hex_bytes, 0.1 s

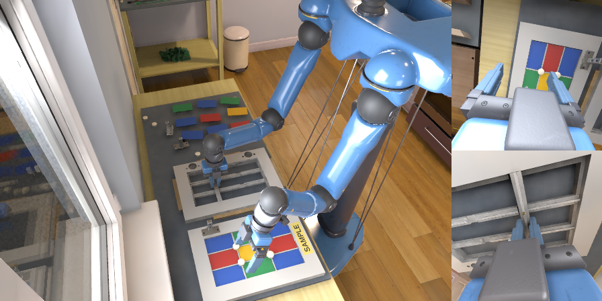R -60 1113 886, -2 100 -1, -97 -2 -26, 15. L 45 978 502, -32 92 -24, -29 14 95, 94. Base. Camera 1152, -1 72 69, 100 1 0

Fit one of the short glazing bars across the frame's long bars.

8077D67DA7A77F47FFFFC800800800800800800000800800800
